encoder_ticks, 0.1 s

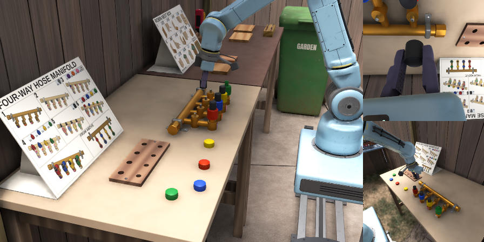R joints -7 16 -1 111 -11 51 -24, 523 55 180, 16 4 -99, -26 97 0, 24. Torso joints 493. Camera 204 1311 662, 27 -86 -44, -95 -30 0
1965,2235,2032,3305,1927,2623,1775,24,493

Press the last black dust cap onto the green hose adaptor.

2025,2220,2014,3325,1939,2618,1723,13,493
